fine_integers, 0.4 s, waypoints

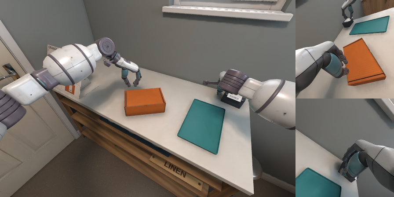R 754 -457 1022, 27 -26 -93, 80 -47 37, 32, tips 21 32 153, 30 84 155, 6 84 154. L 815 67 1033, 0 0 -100, -26 96 0, 16, tips 21 -40 153, 30 -76 155, 6 -76 154. Base. Head -2 42. Camera 192 -3 1465, 75 -3 -67, -4 -100 0
75363,-45748,102161,24144,13509,1552,3198,2130,3181,15319,2998,8403,15453,607,8435,15427,81539,6669,103283,-4166,31097,25,1615,2143,-3982,15334,3000,-7631,15467,572,-7644,15433,0,0,0,-415,7289

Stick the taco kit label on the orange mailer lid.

72173,-49350,98843,21565,9958,3074,3178,2117,3164,15320,2951,8397,15458,606,8353,15425,81553,6635,103245,-4169,31097,26,1636,2161,-3981,15339,2998,-7655,15473,595,-7607,15431,-7,-8,-4,-415,7293
